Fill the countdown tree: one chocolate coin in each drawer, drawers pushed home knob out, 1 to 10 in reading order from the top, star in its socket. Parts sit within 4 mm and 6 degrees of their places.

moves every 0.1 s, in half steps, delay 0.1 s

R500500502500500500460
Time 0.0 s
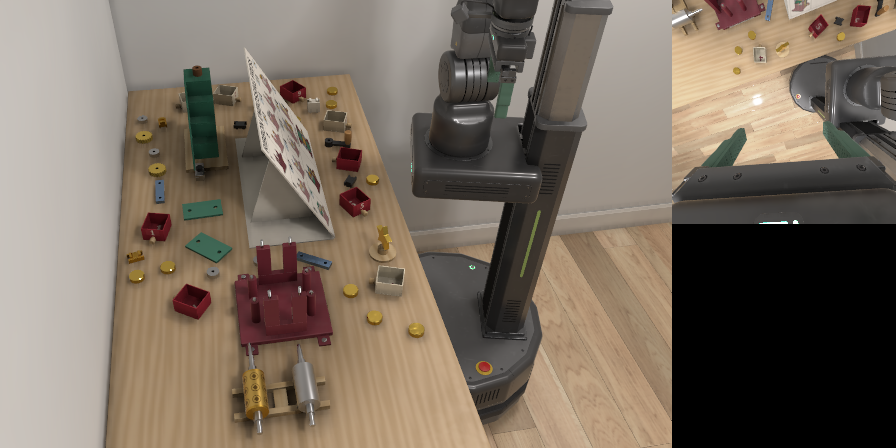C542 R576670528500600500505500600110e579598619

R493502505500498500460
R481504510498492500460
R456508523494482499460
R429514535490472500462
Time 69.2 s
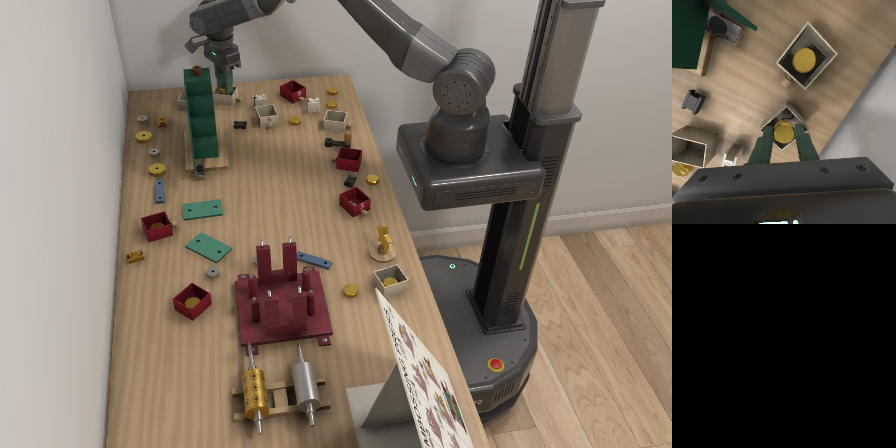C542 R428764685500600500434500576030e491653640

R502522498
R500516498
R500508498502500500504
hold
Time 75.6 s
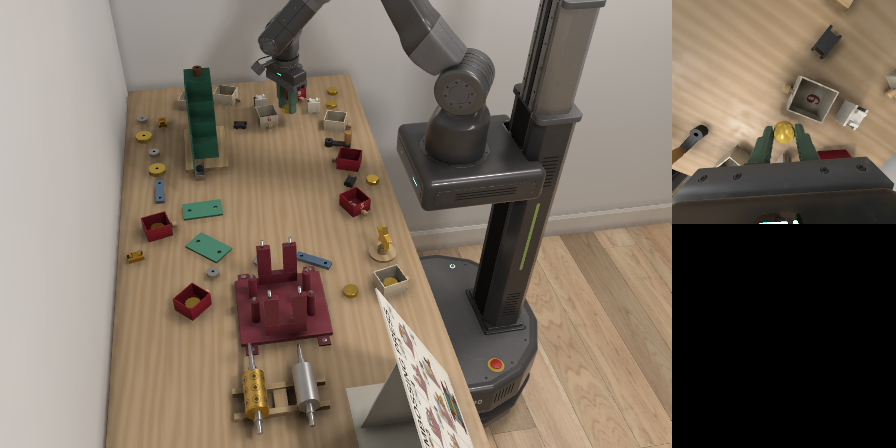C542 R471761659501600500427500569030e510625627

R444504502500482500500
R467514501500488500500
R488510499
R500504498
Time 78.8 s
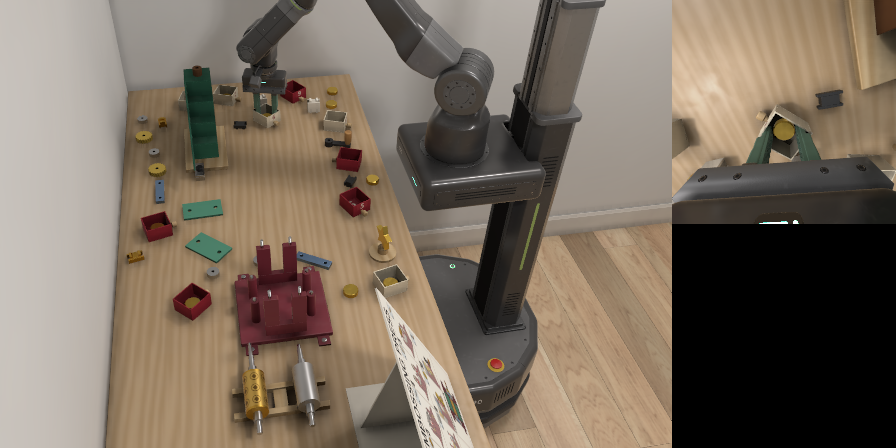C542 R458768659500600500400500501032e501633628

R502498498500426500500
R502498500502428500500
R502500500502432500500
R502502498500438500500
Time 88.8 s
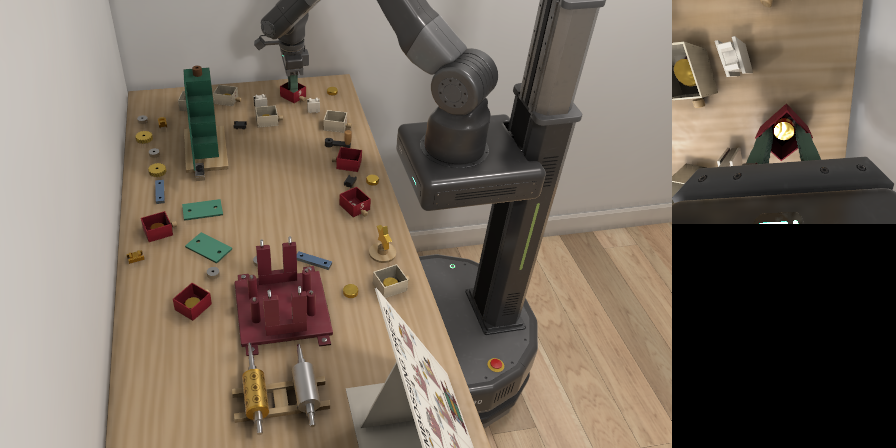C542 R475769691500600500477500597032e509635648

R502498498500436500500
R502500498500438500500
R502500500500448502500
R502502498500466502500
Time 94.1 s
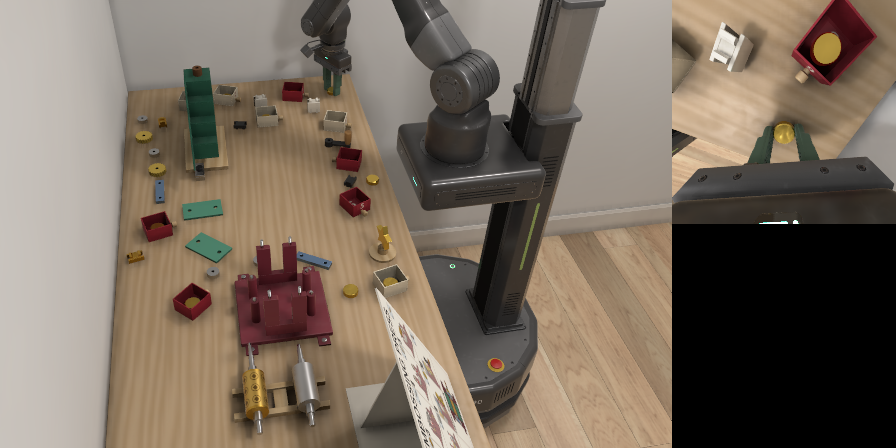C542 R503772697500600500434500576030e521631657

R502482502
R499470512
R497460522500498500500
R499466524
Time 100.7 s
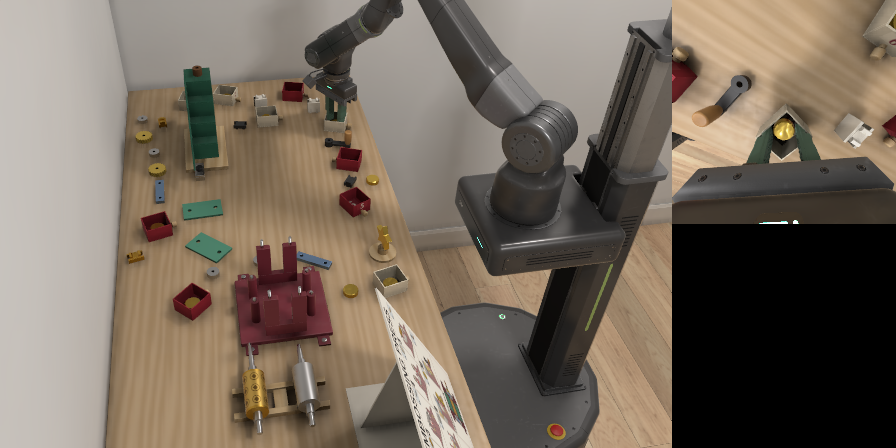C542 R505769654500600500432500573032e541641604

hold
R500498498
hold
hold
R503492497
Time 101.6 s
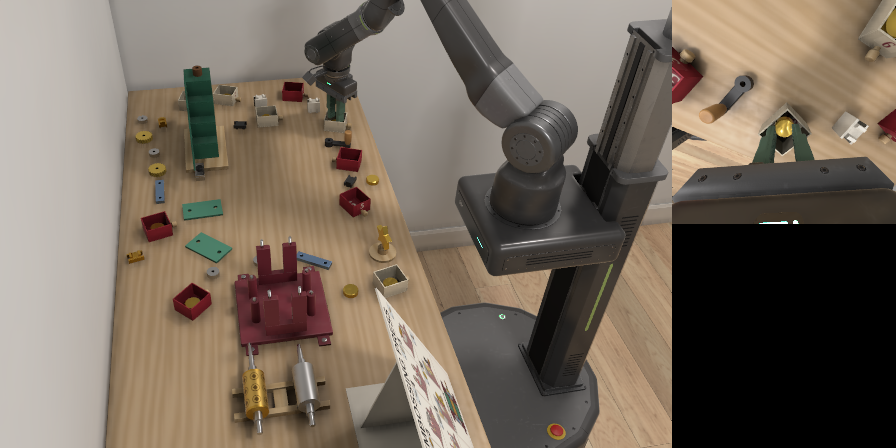C542 R505765654500600500432500573022e543638603

R514442464500500500524
R524452436
R536466412500502500500
R543486397
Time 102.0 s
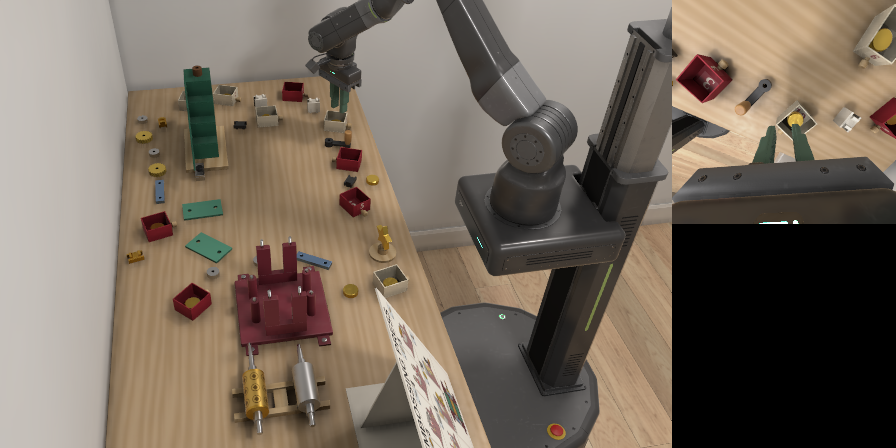C542 R508754646500600501432499573025e548628595

R545502389500502500500
R544516385498502500500
R546522385498502500500
R545524387500502500500
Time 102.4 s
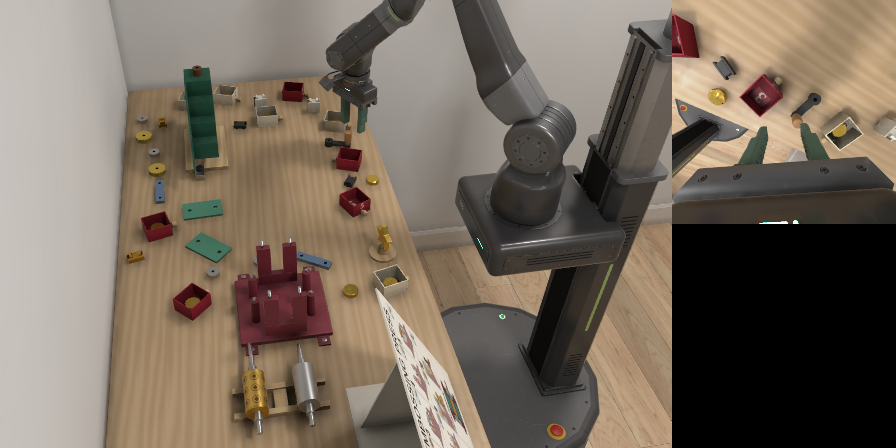C542 R517754623500600501433499574046e553619583

R543524391500502500500
R537526408498502500500
R530526431
R517522459
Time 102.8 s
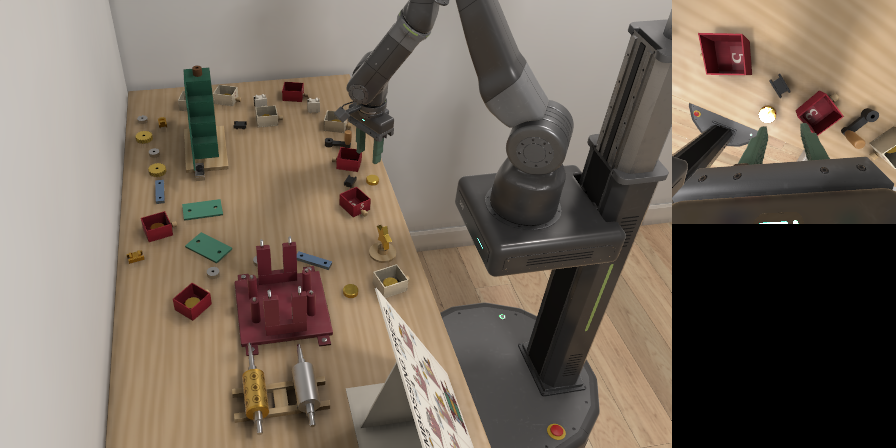C542 R526759600500600501434499575046e552616572

R508516483
R503508495
hold
hold
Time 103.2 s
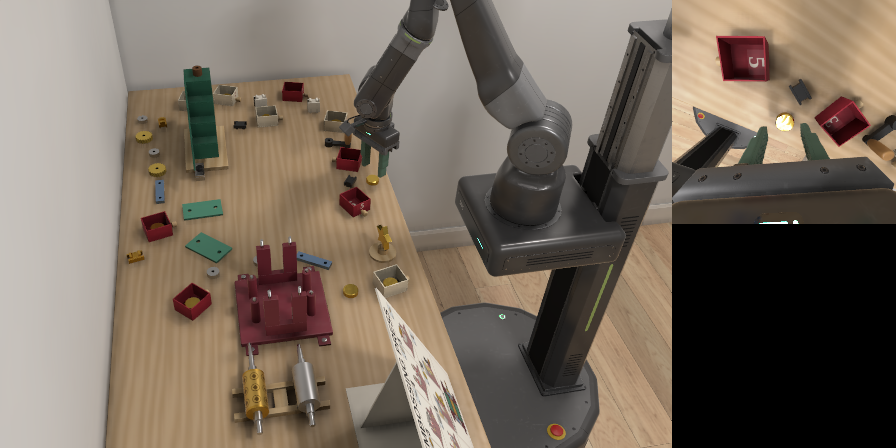C542 R529763595500600500434500575046e549618570

hold
R500504500
R500510498
R500518498
R500526500
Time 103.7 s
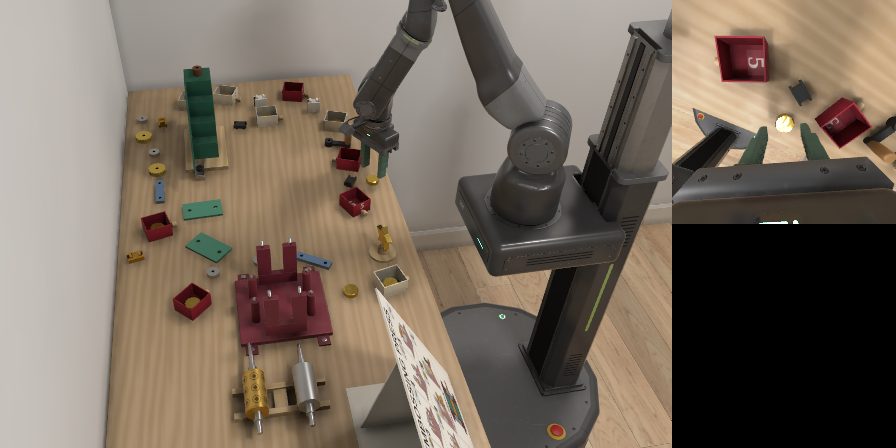C542 R528764594500600500434500575046e548619570

R500528500
R502524500
R502516498
R502508498
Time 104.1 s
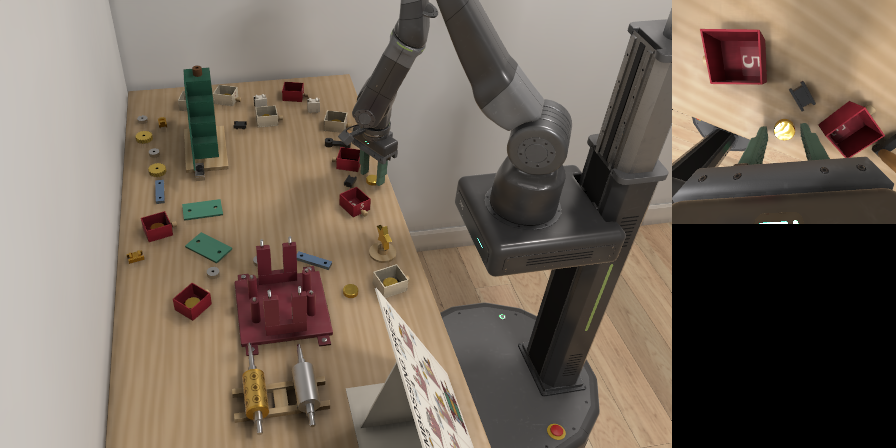C542 R528770595500600500434500575046e543623572

hold
hold
R502498498500500500482
hold
R500500500
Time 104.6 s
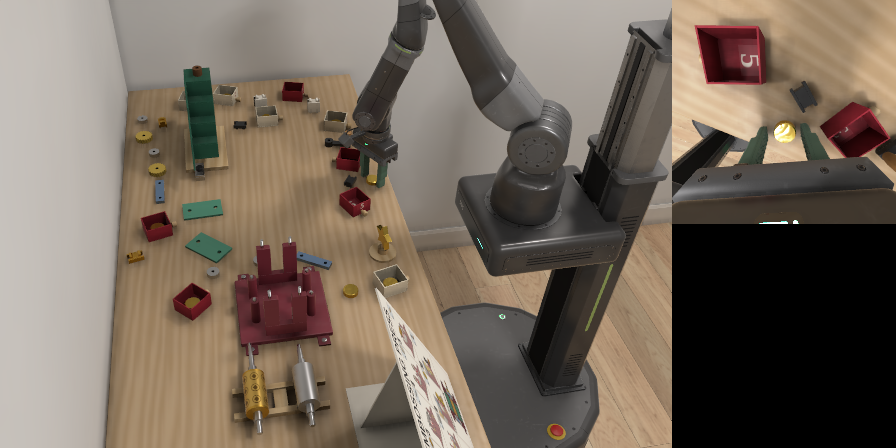C542 R528771595500600500434500575046e542624573

hold
hold
R502500498
R502500498500500500497
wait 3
R502492500
R500480502
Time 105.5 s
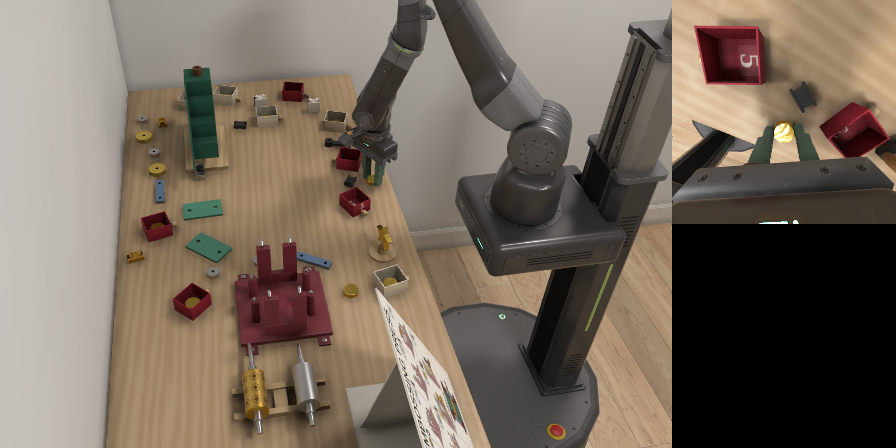C542 R528771595500600500434500575030e542624573

R489458512
R477444528
R463444547502500502500
R450454561
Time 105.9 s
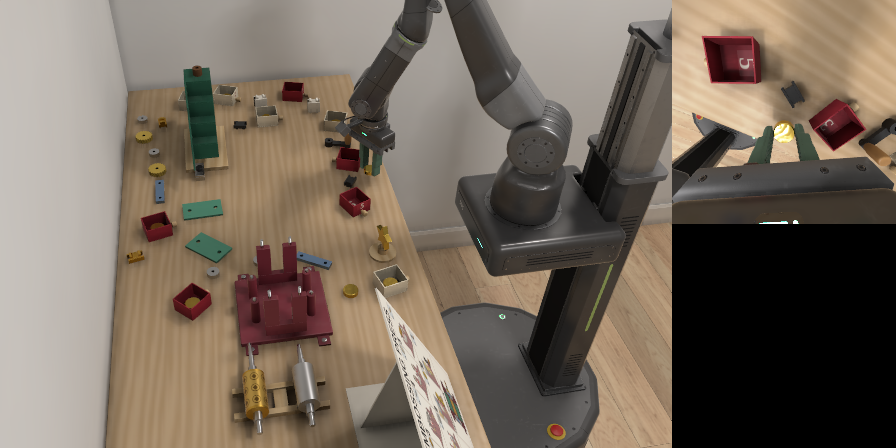C542 R526764598500600500434500575030e548619572

R450480561
R461506549
R477516530
R491512512
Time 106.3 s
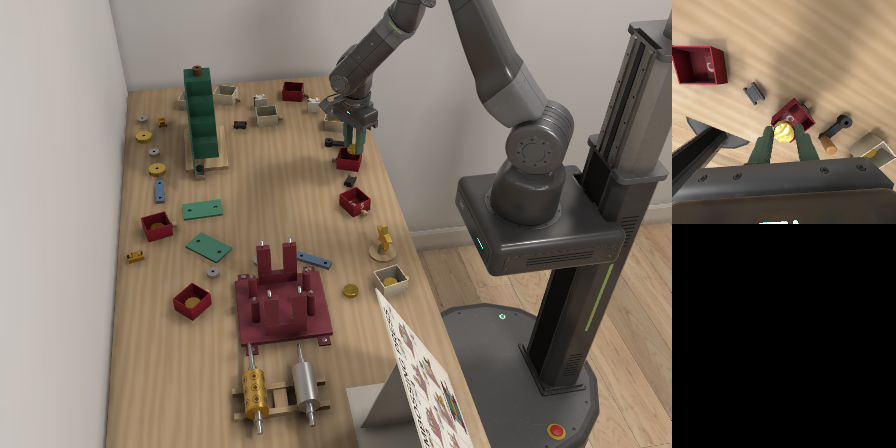C542 R516759610500600500434500575030e549620577

R498506502
hold
hold
hold
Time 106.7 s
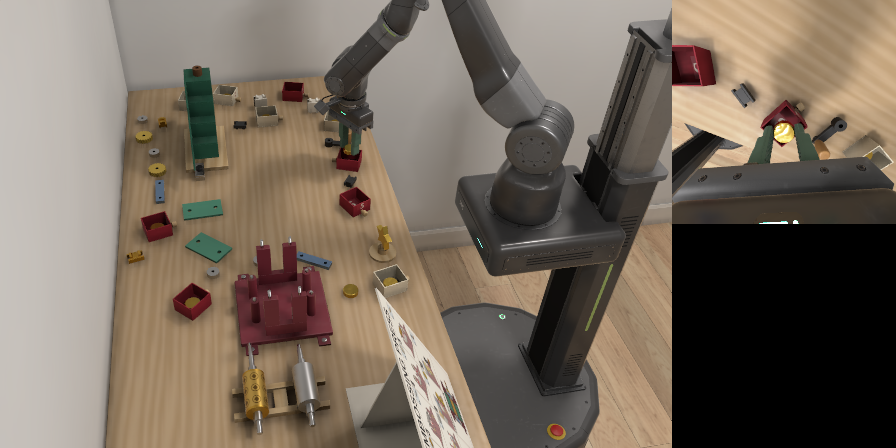C542 R514761612500600500434499575030e547622579

R502500498
R502504498
R502510498
R502512498
R502514498500498500500
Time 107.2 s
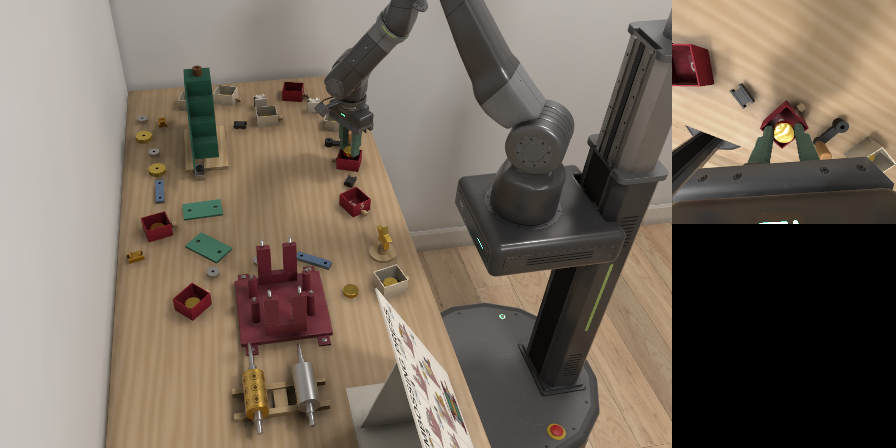C542 R514763612500600500434500575030e546623579

R500516498
R500520498
R502522498
R502516498
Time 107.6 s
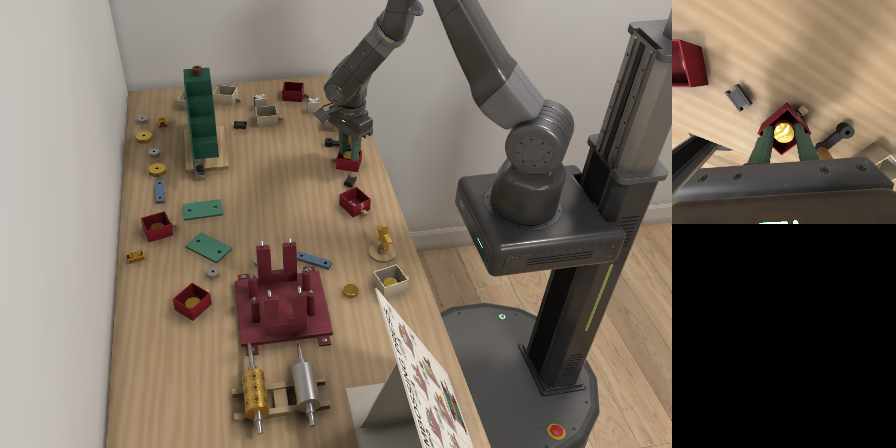C542 R514767612500600500434500575030e543625580

R502510498500500500505
R502504498
hold
hold
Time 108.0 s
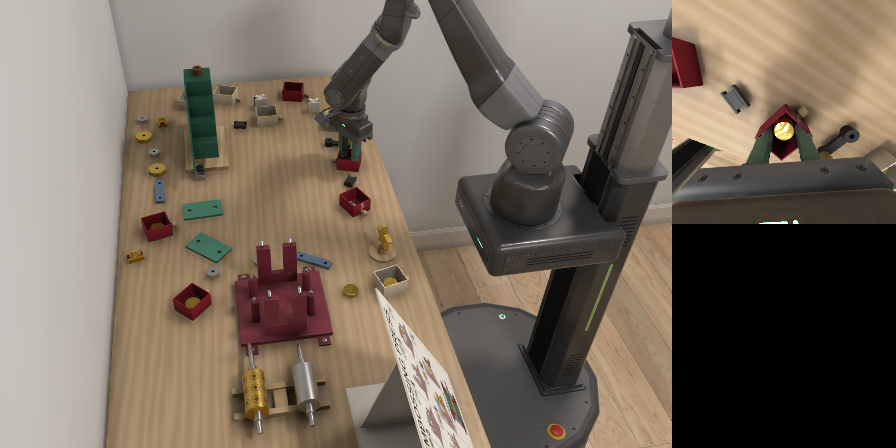C542 R514769612500600500433500575032e541627581

hold
hold
R502498498500510500500
R502496498500524500500
R502494498500546500500
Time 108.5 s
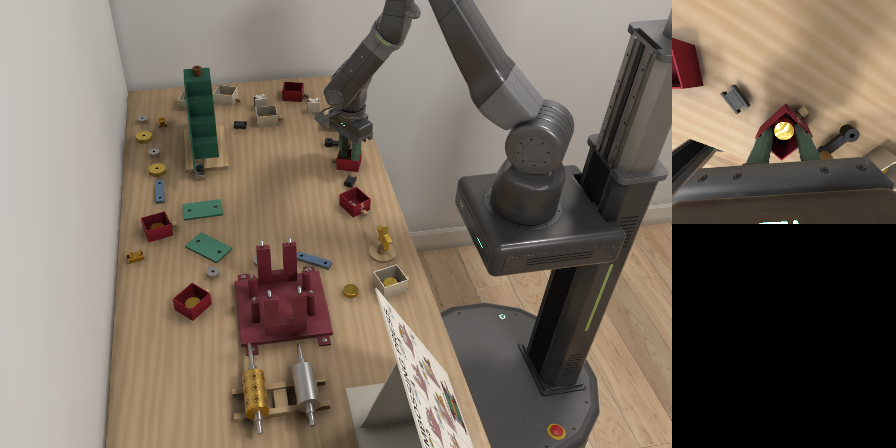C542 R514769612500600500436500576032e541627581

R502494498500564500500
R500496498502572500500
R500498498502576500500
R502498498500578500500
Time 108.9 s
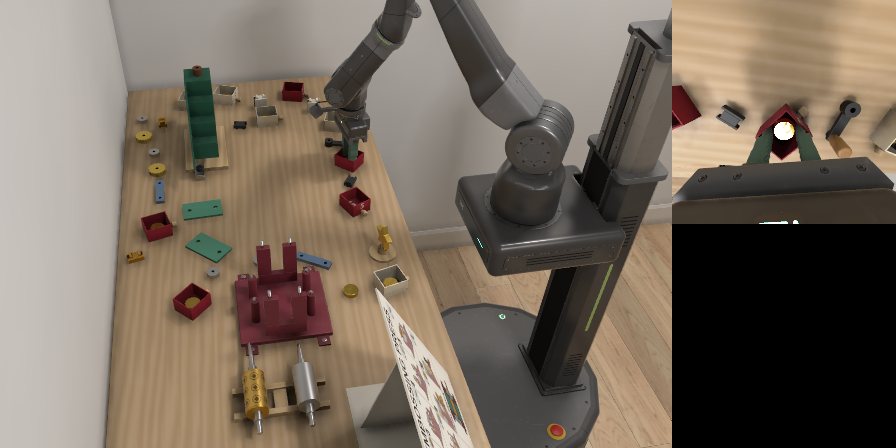C542 R514768612500600500474500596032e542627581

R502498498500578500500
R502498498500576500500
R502500498500576502500
R502500500500578502500
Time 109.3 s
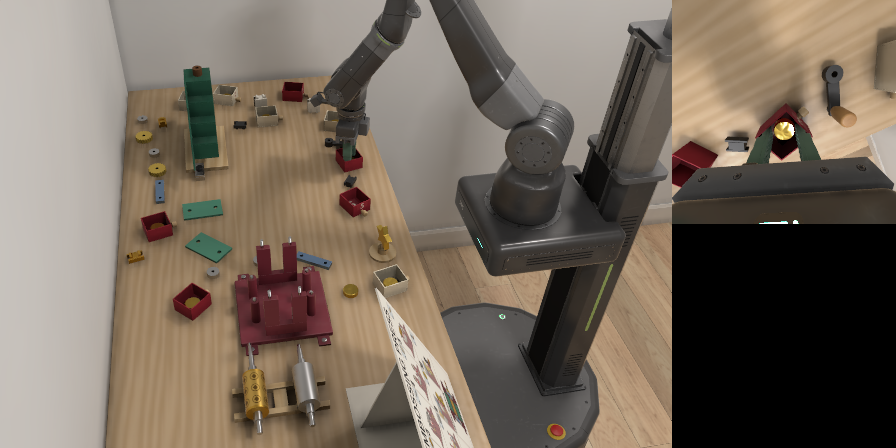C542 R514768612501600500531500595032e542627581

R502498498500578500500
R500498498500578500500
R500498498500578500500
R502498498500578500500
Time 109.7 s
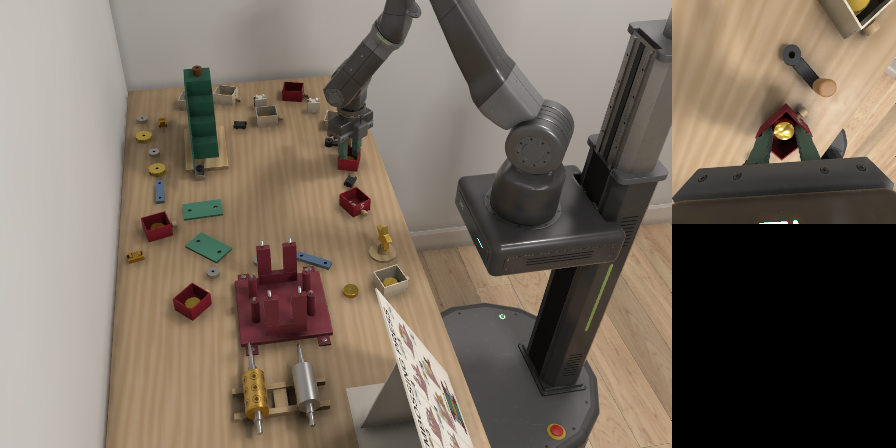C542 R514768612500600500579500562032e542627581

R502498498500576500500
R502500498500574500500
R502502498500570500500
R502502498500552500500
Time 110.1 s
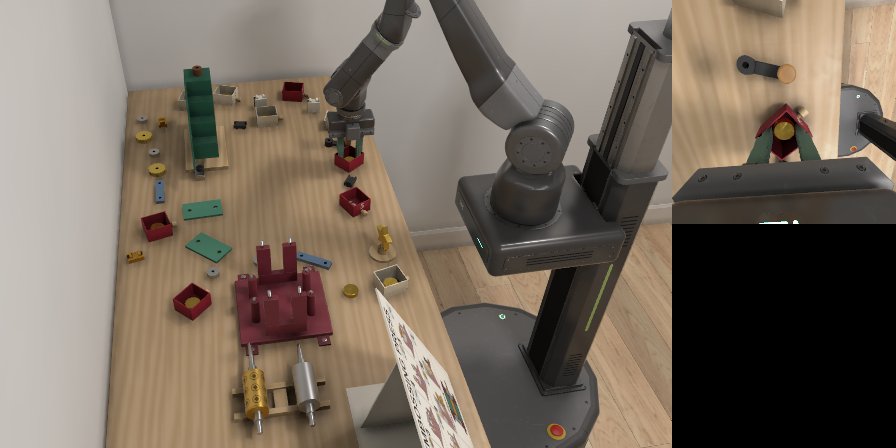C542 R514768612501600500600499509032e542627581

R502500498502532500500
R502500498502516500500
hold
hold
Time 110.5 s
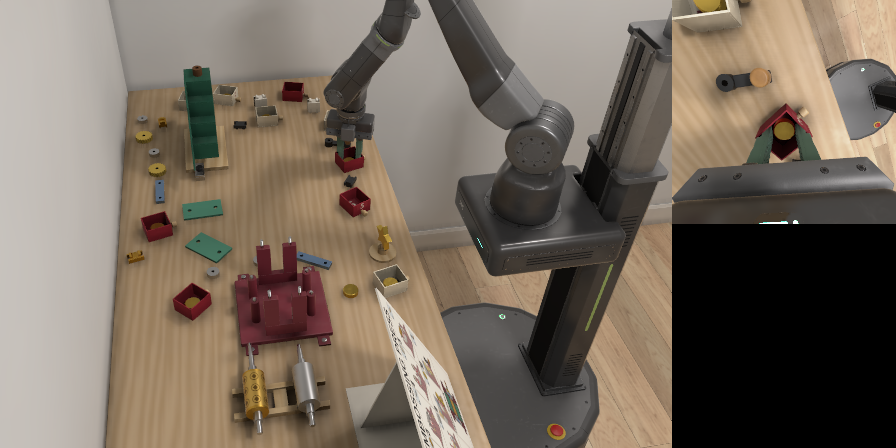C542 R514769612501600500598500481032e541627581

R500498498500500500490
hold
hold
hold
hold
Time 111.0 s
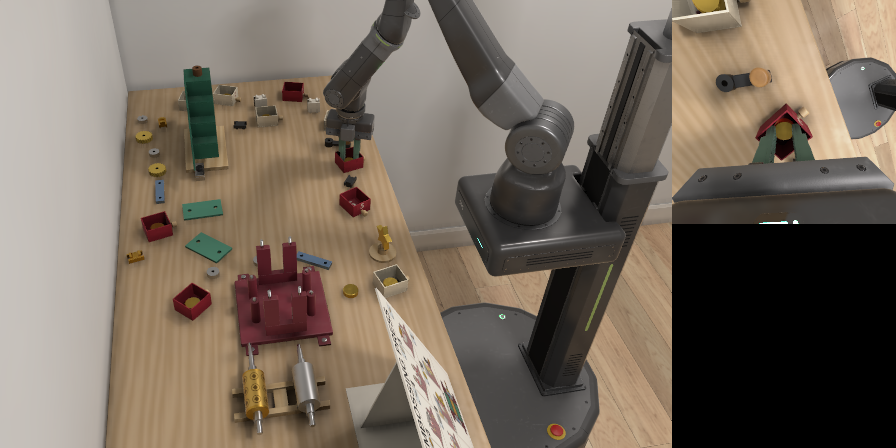C542 R514769612501600500598499481022e541627581

R502492498
R504482499
R504466499
R501452494
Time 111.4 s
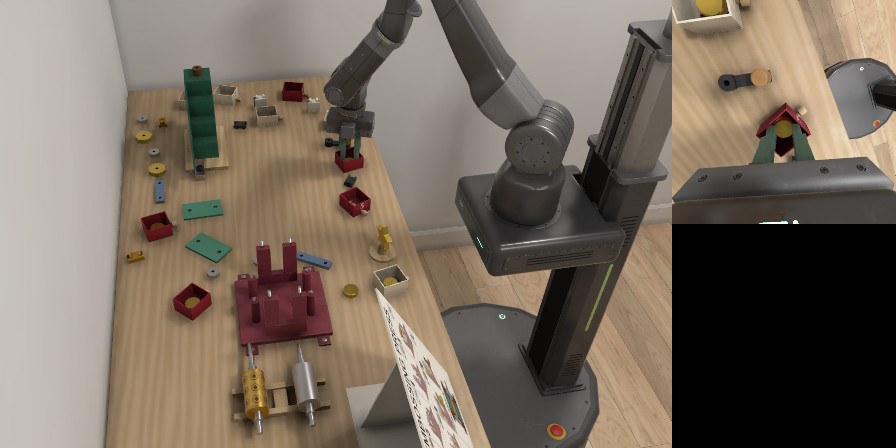C542 R514766612501600500598499481022e542626581

R501450478
R501458457500502500524
R500474424500504500500
R501490396500504500500
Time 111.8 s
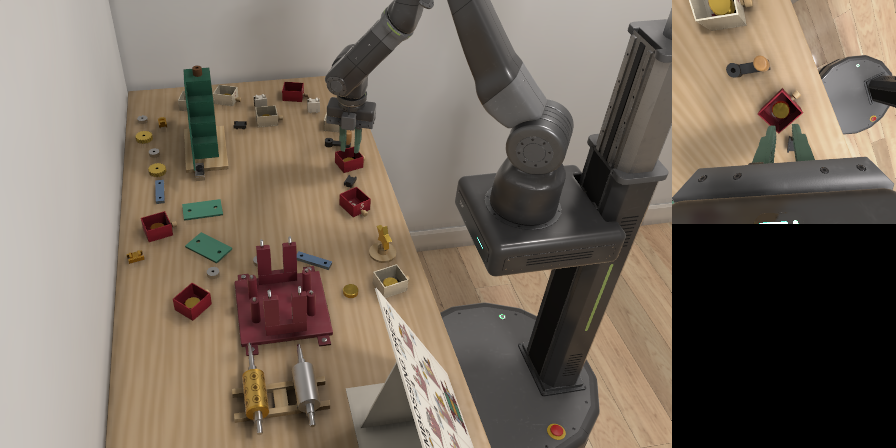C542 R514757605500600500598500480022e549619575

R500500379500504500500
R501504373498504500500
R502504371498504500500
R502504371500504500500
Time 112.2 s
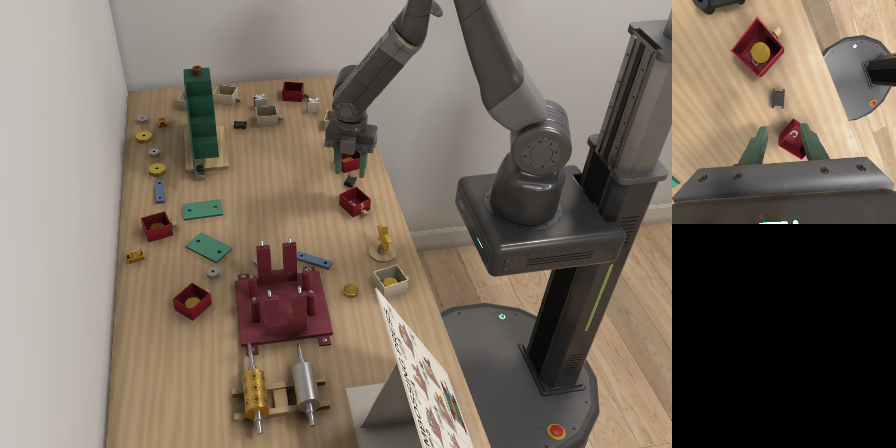C542 R514757579501600500597499477046e549616560

R500504371500506502500
R500504371
R502502371498504502500
R502504371498506500500
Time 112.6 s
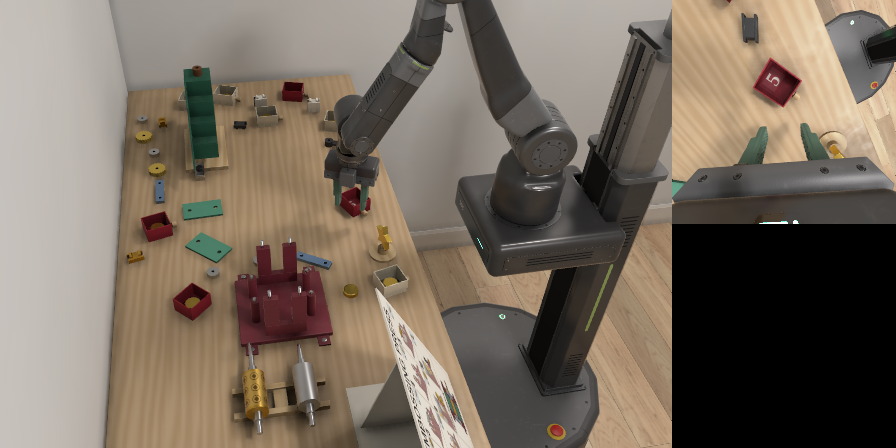C542 R514758552500600501596500473046e550615543

R500504371
R500504371498504500500
R501504373498506500500
R501506377
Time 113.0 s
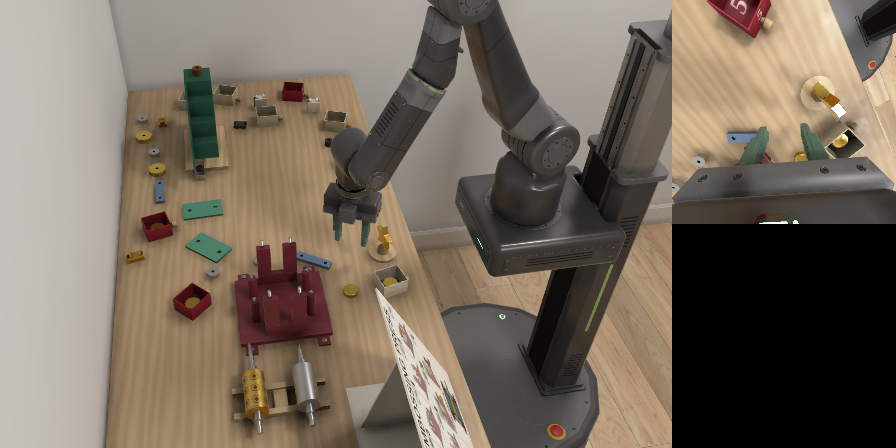C542 R514759524501600501595500470046e553616526

R499512395498504502500
R499518420
R500516453
R500512480
